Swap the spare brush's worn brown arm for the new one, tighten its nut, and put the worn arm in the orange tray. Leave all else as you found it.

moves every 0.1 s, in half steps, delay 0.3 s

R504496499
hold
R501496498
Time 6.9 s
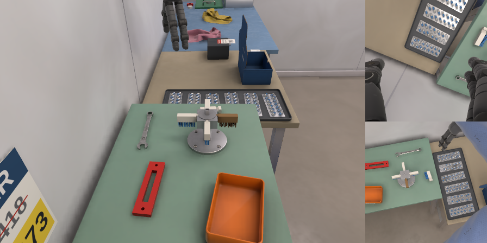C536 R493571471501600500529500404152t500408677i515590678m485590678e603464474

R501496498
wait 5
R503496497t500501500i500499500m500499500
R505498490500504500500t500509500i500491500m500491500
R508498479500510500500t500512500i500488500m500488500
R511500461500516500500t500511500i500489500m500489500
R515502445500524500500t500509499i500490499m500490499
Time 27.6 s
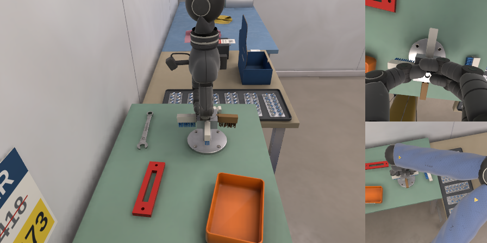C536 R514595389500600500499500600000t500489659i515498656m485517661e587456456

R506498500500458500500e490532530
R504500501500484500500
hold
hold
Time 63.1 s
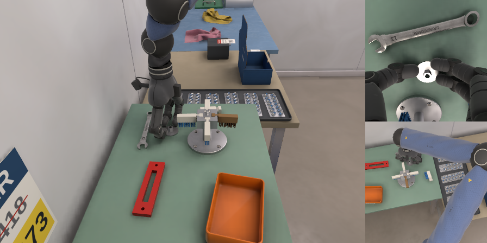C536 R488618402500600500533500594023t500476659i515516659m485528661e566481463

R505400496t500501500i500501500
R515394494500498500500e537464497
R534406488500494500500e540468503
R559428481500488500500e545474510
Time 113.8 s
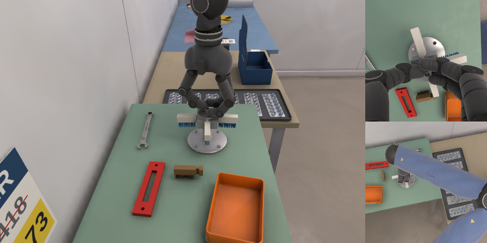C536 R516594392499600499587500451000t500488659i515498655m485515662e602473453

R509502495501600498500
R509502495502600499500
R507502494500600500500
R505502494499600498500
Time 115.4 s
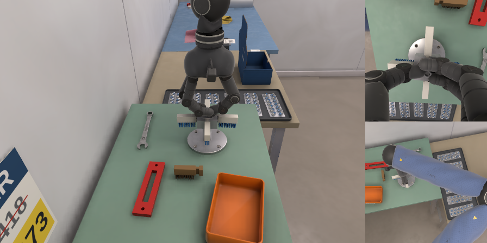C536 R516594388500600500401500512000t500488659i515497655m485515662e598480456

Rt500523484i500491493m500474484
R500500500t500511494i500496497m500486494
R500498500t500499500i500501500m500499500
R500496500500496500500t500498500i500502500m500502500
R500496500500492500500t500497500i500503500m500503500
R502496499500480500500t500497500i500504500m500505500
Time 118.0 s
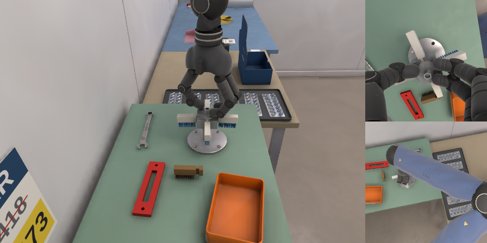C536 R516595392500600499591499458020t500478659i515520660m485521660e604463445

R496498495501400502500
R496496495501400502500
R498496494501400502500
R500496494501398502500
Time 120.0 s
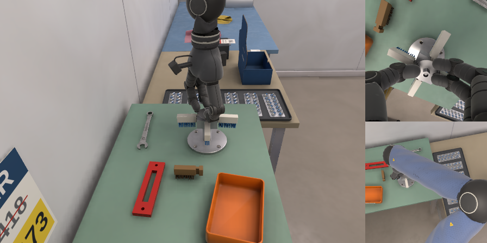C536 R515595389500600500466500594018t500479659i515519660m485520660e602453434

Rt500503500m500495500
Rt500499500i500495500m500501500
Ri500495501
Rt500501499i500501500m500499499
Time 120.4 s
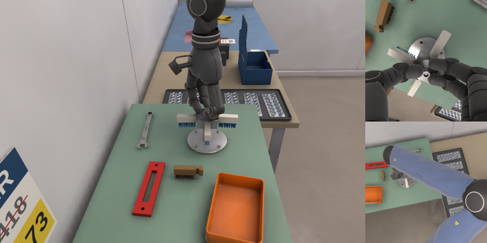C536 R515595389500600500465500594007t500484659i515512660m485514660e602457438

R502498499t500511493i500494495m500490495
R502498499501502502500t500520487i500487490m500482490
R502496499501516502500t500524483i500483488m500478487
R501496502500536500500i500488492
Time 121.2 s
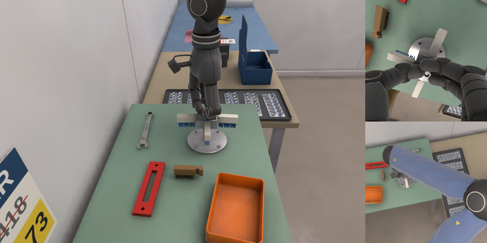C536 R515595389500600500482500598000t500487658i515499653m485515660e602458439

R503500510500606500500
R505500509500604500500
R505500509500604500500
R507500508498602501500
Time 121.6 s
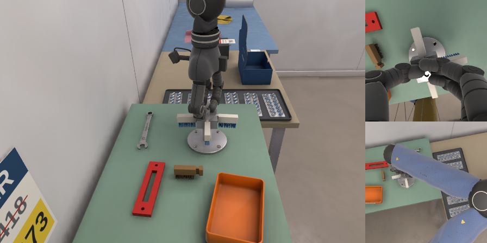C536 R514595390500600500547500588000t500487659i515498654m485515661e601463444

R506500507500598500500
R508500506500596500500
R508500506500594500500e501512512
R510500505500596500500e503510512
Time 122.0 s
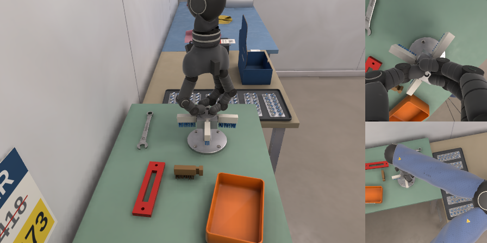C536 R515595391500600500594500534000t500487659i515498654m485515661e601469449

R509500503500598500500e500518515
R509500502500600500500
R511500501500600500500
R510502499500600500500t500525482i500490494m500471483
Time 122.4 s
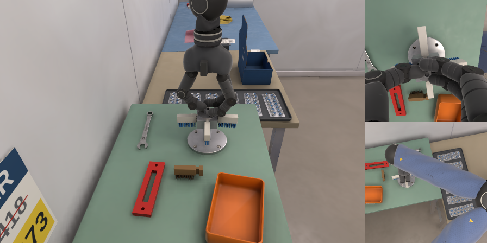C536 R516595392500600500594500467000t500487659i515498655m485515661e602471451

R510502497500600500500
R510502497501600498500
R507502496501600498500
R507502494502600499500
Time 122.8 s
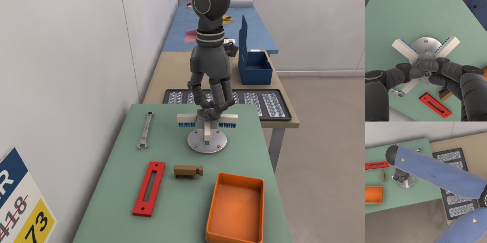C536 R517595391499600499549500413000t500488659i515498655m485515662e602476455

R505502494500600500500
R503502495499600498500
R500502494499600498500t500525481i500489492m500469481
R500504494501600498500
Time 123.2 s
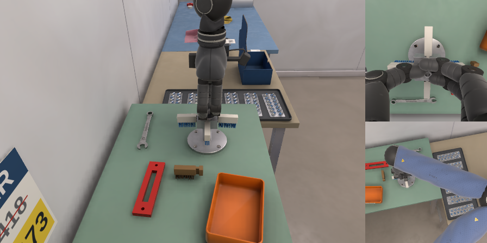C536 R518595391499600500488500401000t500489659i515498656m485516662e601479457

R498504494499600498500
R496504495499602498500
R495504497499598498500
R495504497499590498500e494486487
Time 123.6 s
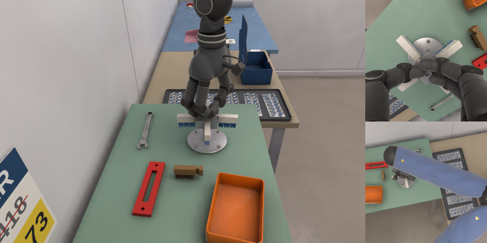C536 R517595389499600500420499440000t500488660i515498656m485516662e599483458

R496504499500576500500e503462474
R496504501500548500500t500526479m500471483
R498504501499522498500
hold
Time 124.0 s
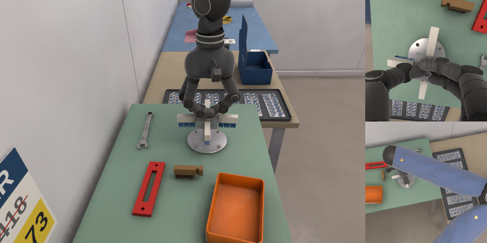C536 R516595388499600500400499502000t500488660i515497656m485515662e598483458

R498502501500500500500
Rt500523483i500491493m500475486
R498500501t500510494i500496497m500489495
R499498502t500499500i500501500m500500501
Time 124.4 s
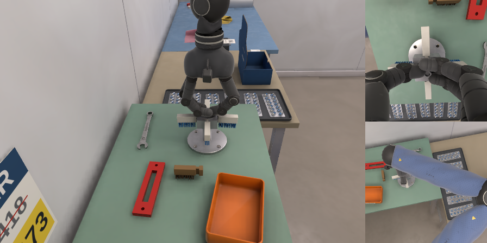C536 R516595388500600500402500517000t500488660i515497656m485515662e598479455

R501496502500496500500t500498500i500502500m500502500
R500496500500492500500t500497500i500503500m500504500
R502496499500478500500t500497499i500504500m500505500
R504496499500462500500t500491499i500517502m500510499
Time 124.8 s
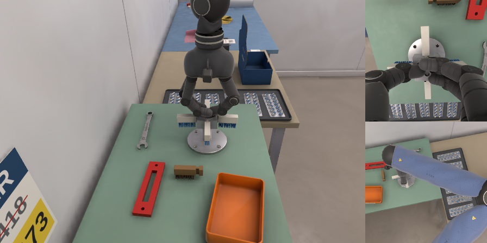C536 R516595389499600500401499517000t500487660i515498656m485515662e598479455

R506496500500438500500t500490498i500519503m500510498
R508496500500416500500t500494499i500516503m500505498
R509498502500406500500t500499499i500509502m500498499
R509498502501402502500t500502500m500495500
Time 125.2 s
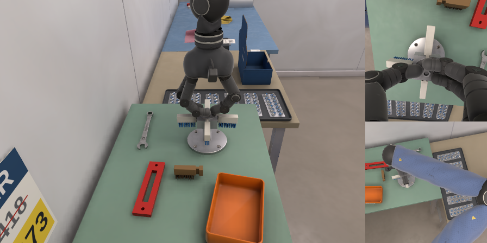C536 R516595389500600500400500496012t500480659i515507657m485522662e599478455

R507498504501400502500i500502501
R506496505501398502500
R504496505500400500500e507480488
R504498505502402499500
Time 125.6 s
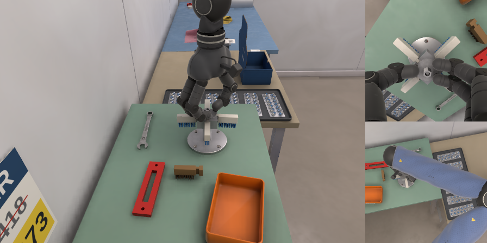C536 R517595389500600500425500434021t500477658i515520659m485522660e601475454

R503498503501402502500
R501498504501404502500
R499496504501400502500
R499496504502400501500
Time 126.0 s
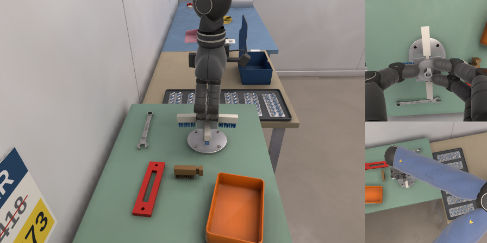C536 R518595391500600500488500401020t500478659i515520660m485521660e602470451

R499496502501400502500
R499498502500402500500
R496498501500400500500
R496496501501398502500
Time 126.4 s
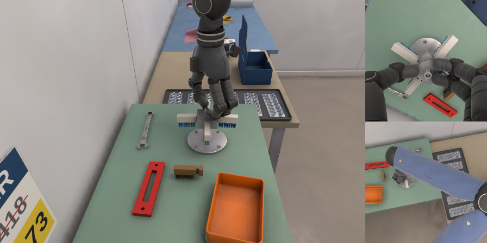C536 R517595392500600500557500418020t500478659i515520660m485521660e604466448

R496496499501400502500
R498496499501400502500e493476471
R496498495501400502500
R496498495501400502500
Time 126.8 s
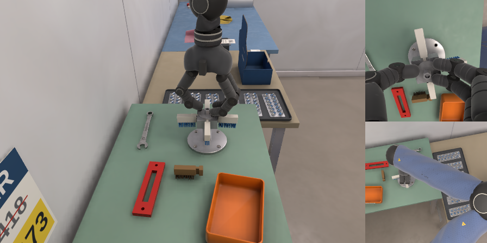C536 R516595392500600499595500468020t500478659i515520660m485521660e604462444

R496496495501400502500
R499496496501400502500
R500496494501398502500
R500496492501396502500
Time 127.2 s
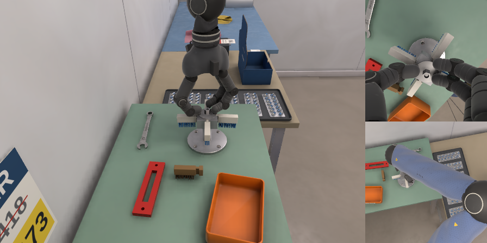C536 R515595392500600500588500548020t500478659i515520660m485521660e603456437

R502496491501396502500
R503498491500396500500
R504498493500408500500e493502496
R505498494501422502500e493534540
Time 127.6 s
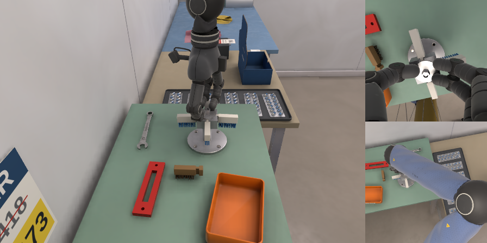C536 R514595391500600500531500595020t500478659i515520660m485521660e603451431

R503498497501450502500e494542550
R504498499500480500500
hold
hold
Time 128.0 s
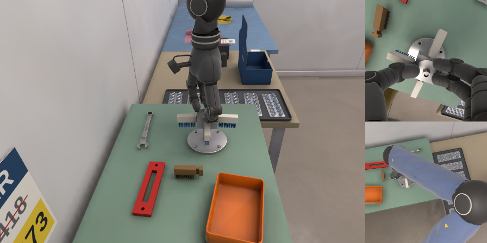C536 R514595389499600500470500595020t500478659i515520660m485521660e603450430

R503496497500500500500
hold
Rt500504500i500495500m500495500
R502498499500498500500e494516514
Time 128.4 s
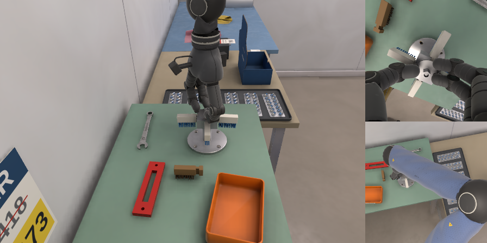C536 R515595389500600500466500594020t500478659i515520660m485520660e602453433

R501498498500496500500t500504500m500495500e492522521
R501498498500496500500t500504500i500495500m500495500e492516515
Ri500495500m500495500e493508506
R503498497500498500500t500504500m500495500
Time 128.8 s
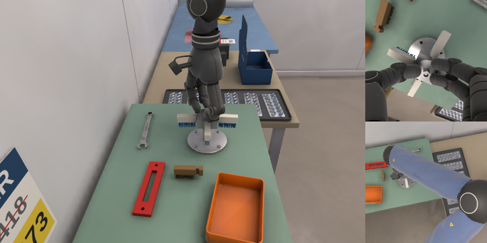C536 R515595389500600500465500594014t500480659i515517660m485517660e602453434

Rt500499500i500495500m500500499
Ri500495501
Rt500501499i500499500m500498499
Rt500512493i500493495m500489495
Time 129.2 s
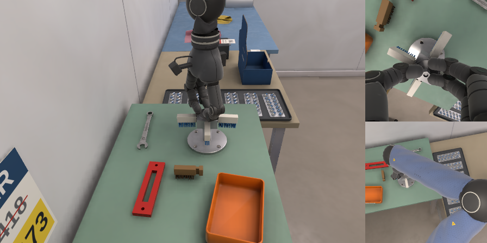C536 R514595389500600500463500593006t500484659i515511660m485513661e602455435

R504496499501504502500t500521487i500487490m500482491
R502496499501518502500t500524483i500484488m500478487
R502498501500538500500t500521485i500490494m500479488
R501498504499562498500t500523483i500492496m500475486
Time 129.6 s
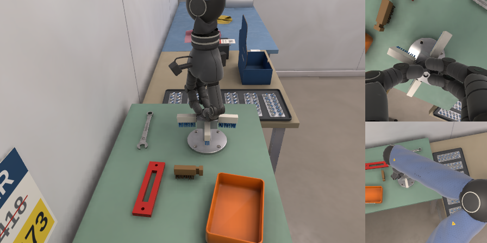C536 R515595389500600500463500593002t500485658i515506658m485514660e602455436

R500498506499580498500t500522484i500493496m500476486
R502498506500594500500t500523483i500492495m500475485
R502500508500600500500t500523482
R502500508498604501500t500525482i500491494m500473484
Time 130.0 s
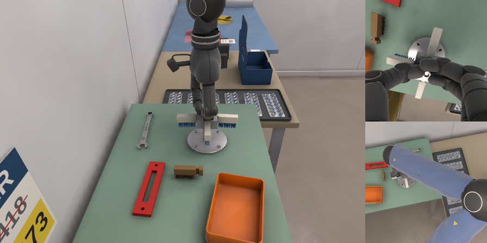C536 R514595390500600500496500600000t500487659i515499654m485514661e602457437

R504500507500604500500
R507500508500604500500
R506500507500602500500
R508500506500602500500
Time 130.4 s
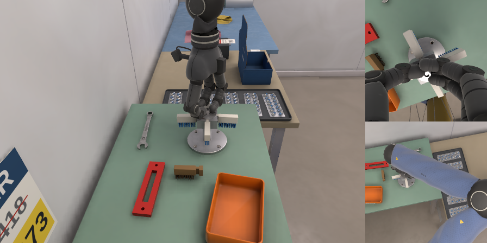C536 R514595391500600500563500578000t500487659i515498654m485515661e601462443

R508500506500600500500
R509500503500598500500t500525481i500490493m500472483
R509500503500602500500
R511502501500600500500
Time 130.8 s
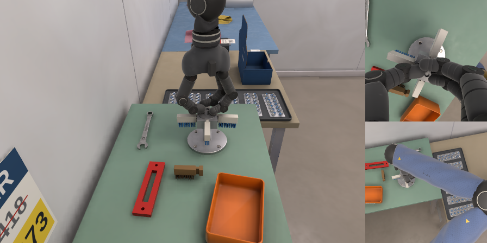C536 R515595391500600500599500516000t500487659i515498655m485515661e601468448

R511502501500600500500
R510502499500600500500
R510502497502600499500
R510502497501598498500
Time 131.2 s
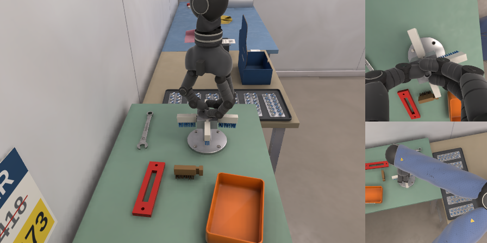C536 R516595392500600499585500447000t500488659i515498655m485515661e602473453

R507502496499598498500m500470482
R507502496500600500500
R505502494502600499500
R505502494501600498500
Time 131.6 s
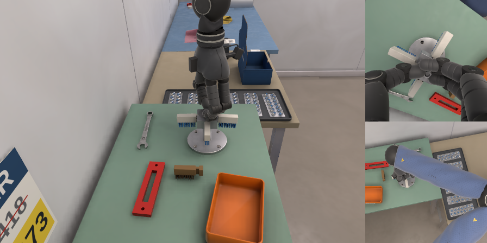C536 R517595391500600500528500404000t500488659i515498655m485515662e601477456

R502502493499602498500
R500502494500602500500
R500502494502600499500
R498502494499600498500
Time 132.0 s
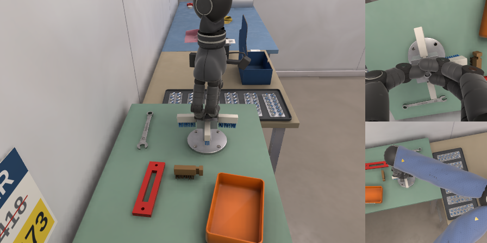C536 R518595390500600499458499409000t500488659i515498655m485516662e600481457

R497502497499600498500
R497502497499598498500e489508499
R495502497499586498500e498472480
R496502499499566498500e503462476
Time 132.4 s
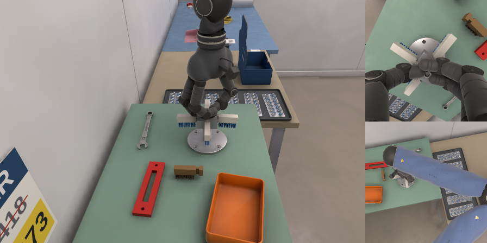C536 R517595389499600500408499460000t500488659i515498655m485515662e598484459

R498502501500538500500
hold
hold
Rt500523483m500473483
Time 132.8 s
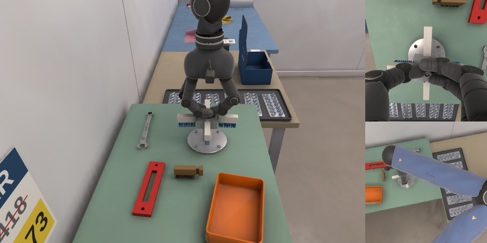C536 R516595388500600500401500515000t500488659i515498655m485515662e598479455

R500500500t500512493i500495497m500485493
R500498500499498498500t500499500i500500501m500499500
R500496500499494498500t500498500i500502500m500501500
R502496499500490500500t500497500i500503500m500503500
R504496499500476500500t500497499i500505499m500505500
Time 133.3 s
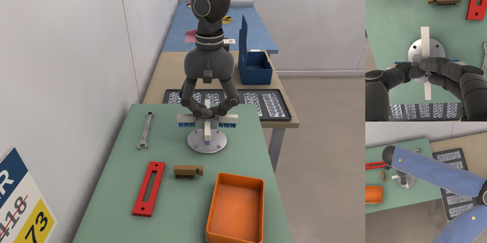C536 R516595388499600500401499517000t500487660i515498655m485515662e598479455

R506498500500458500500t500492499i500515501m500509499
R506498500501434502500t500491499i500518503m500509499
R509496502501414502500t500495499i500516504m500506499
R509496502500404500500
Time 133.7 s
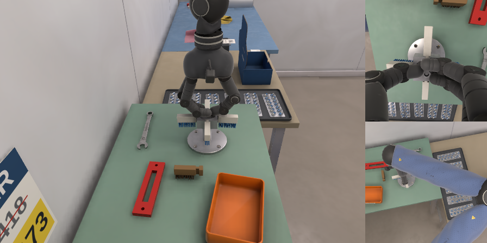C536 R516595388500600500400500504004t500484659i515501655m485518662e598478455

R507496502500402500500t500501500i500505502m500498499
R505498503500400500500m500496499
R503496503501402502500m500496500
R502496506501400502500
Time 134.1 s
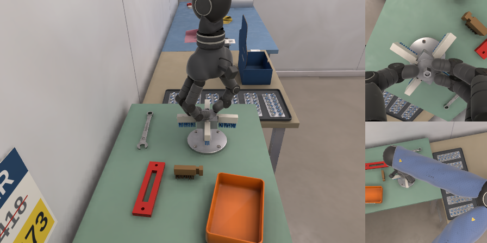C536 R517595389500600500416500445022t500477658i515519659m485525660e600475454

R499498504501402502500
R499498502501402502500e499480482
R499498502502400499500
R498496501501400502500
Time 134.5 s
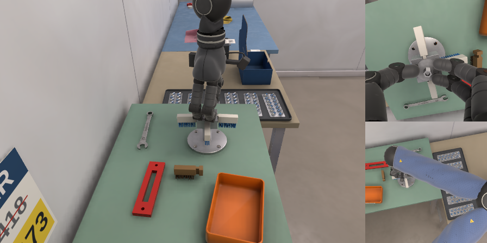C536 R517595390500600500473500404021t500478659i515520659m485521660e602472452

R498496499501402502500
R499496498501402502500
R499496496500400500500
R500496494500398500500
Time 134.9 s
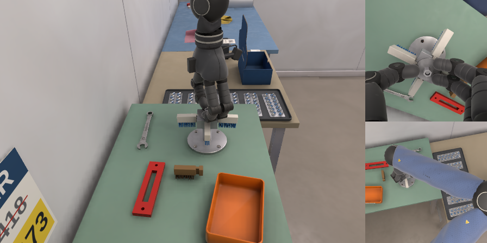C536 R516595391500600500536500407021t500478659i515520660m485521660e602466447

R500496494501398502500
R503496495501398502500
R505496494501398502500
R507498494501398502500e501476475
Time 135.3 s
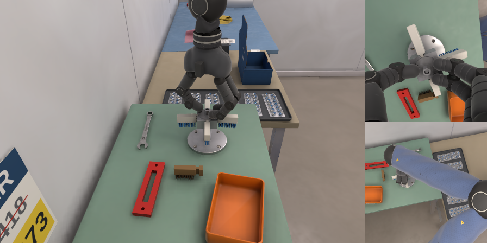C536 R516595390500600500593499463021t500478659i515520660m485521660e602462443

R507498494501398502500
R507496496501398502500
R508496498501398502500
R511496501500398500500
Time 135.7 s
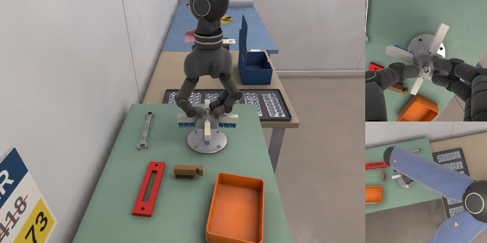C536 R516595389500600500596500527021t500478659i515520660m485521660e603456437

R509496502500400500500
R506496505500402500500
R504498505501402502500
R504498505501402502500
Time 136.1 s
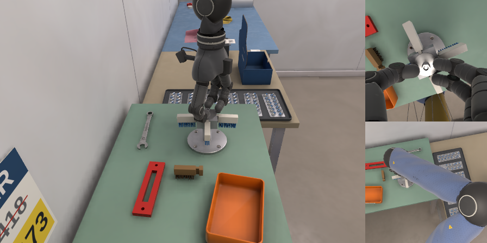C536 R518595389500600500545500589021t500478659i515520660m485521660e604451432

R504496505501402502500
R501496504500412500500e496508507
R501498502500428500500e493540548
R501500502500456500500e492542550
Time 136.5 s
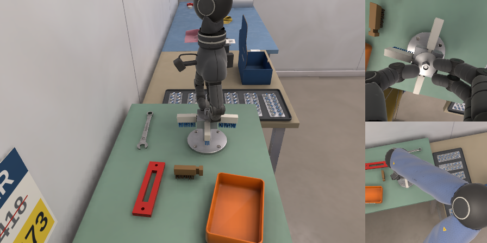C536 R518595391500600500476500597021t500478659i515520660m485521660e605447427

hold
hold
hold
hold
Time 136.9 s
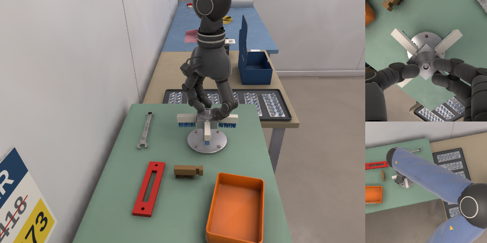C536 R518596391500600499438501578020t500478659i515520660m485521660e605451433

R502498499500498500500t500503500i500497501m500496500e493514512
Rt500505500i500496501m500495500e494522523
R504498499i500495500m500495500e493526527
Rt500504500i500495500m500495500e494522523
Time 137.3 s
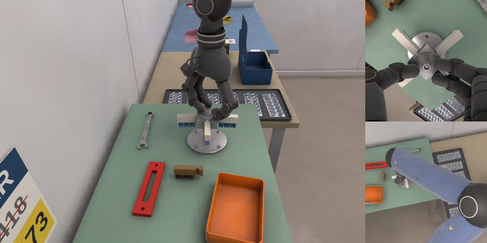C536 R518595391500600500437500578020t500478659i515520660m485521660e605451433

Rt500503500i500495500m500495500
Rt500503500i500495500m500495500
Rt500504500i500501500m500495500
Rt500504500m500495500
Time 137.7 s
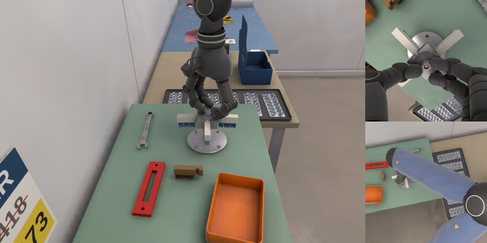C536 R518596391500600500436500577010t500483659i515515660m485515660e605455437

Rt500503497i500495497m500497498
R502498499500504500500t500511492i500486493m500491494
R501498498500516500500t500513490i500484492m500490493
R503496497500532500500t500510494i500488495m500495497
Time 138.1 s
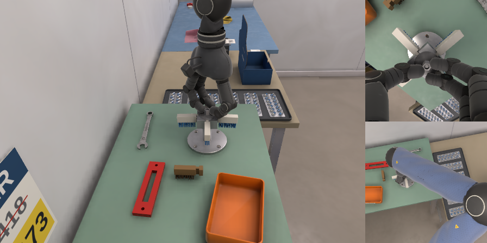C536 R518595391500600500436500577004t500486659i515515661m485510660e605455437

R503498495500556500500t500512492i500486493m500497499
R503498495500578500500
R502498493500590500500t500511493m500500499
R500498494500596500500t500513491i500485492m500498499
